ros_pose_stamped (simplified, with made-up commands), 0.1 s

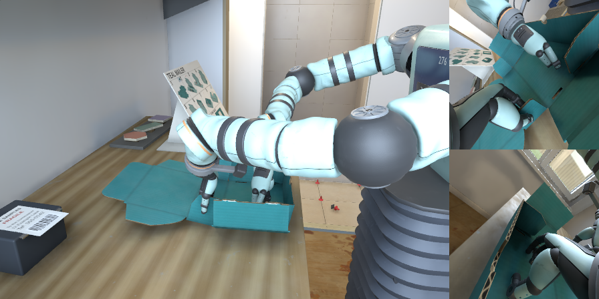R 438 67 1, 0 1 -100, 30 95 1, 28, tips 15 12 91, 13 68 92, 5 36 63. L 558 141 47, 13 13 -98, 0 99 14, 0, tips 12 -34 103, 16 -44 104, 1 -45 105. Base. Camera 446 764 416, 11 -93 -35, -99 -11 0
right_pose: {position: {x: 0.4378, y: 0.0673, z: 0.0014}, orientation: {x: 0.153, y: 0.988, z: 0.005, w: 0.001}}
right_gripper: {position: 0.0276}
right_thumb: {thumb_x: 0.0145, thumb_y: 0.0119, thumb_z: 0.0911}
right_index: {index_x: 0.0135, index_y: 0.0680, index_z: 0.0920}
right_middle: {middle_x: 0.0051, middle_y: 0.0364, middle_z: 0.0626}
left_pose: {position: {x: 0.5581, y: 0.1406, z: 0.0469}, orientation: {x: 0.005, y: 0.996, z: 0.068, w: 0.064}}
left_gripper: {position: 0.0000}
left_thumb: {thumb_x: 0.0125, thumb_y: -0.0343, thumb_z: 0.1031}
left_index: {index_x: 0.0164, index_y: -0.0445, index_z: 0.1040}
left_middle: {middle_x: 0.0007, middle_y: -0.0450, middle_z: 0.1053}
base: {forward: 0.0000, left: 0.0000, turn_left: 0.000}

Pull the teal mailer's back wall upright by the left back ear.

right_pose: {position: {x: 0.4379, y: 0.0646, z: -0.0095}, orientation: {x: 0.155, y: 0.988, z: 0.000, w: 0.000}}
right_gripper: {position: 0.0346}
right_thumb: {thumb_x: 0.0167, thumb_y: 0.0077, thumb_z: 0.0917}
right_index: {index_x: 0.0114, index_y: 0.0720, index_z: 0.0940}
right_middle: {middle_x: 0.0051, middle_y: 0.0364, middle_z: 0.0619}
left_pose: {position: {x: 0.5430, y: 0.1404, z: 0.0523}, orientation: {x: 0.001, y: 0.994, z: 0.067, w: 0.082}}
left_gripper: {position: 0.0002}
left_thumb: {thumb_x: 0.0164, thumb_y: -0.0582, thumb_z: 0.0901}
left_index: {index_x: 0.0164, index_y: -0.0285, index_z: 0.0956}
left_middle: {middle_x: 0.0040, middle_y: -0.0337, middle_z: 0.0988}
base: {forward: -0.0001, left: 0.0000, turn_left: 0.000}
